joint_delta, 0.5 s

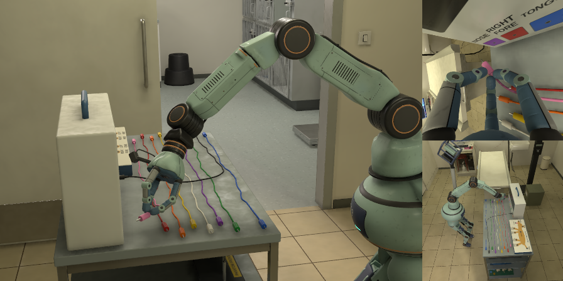R joints -11 41 84 66 37 81, 626 275 67, 31 65 -70, -40 -58 -71, 8, tips 0 -20 146, 9 4 146, -6 0 144. Torso joints 272. Base. Camera 446 1472 621, 3 -95 -30, -100 -2 -1

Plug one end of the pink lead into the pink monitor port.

R538404571520469650492t500500500i492500497m509499496 B500500500
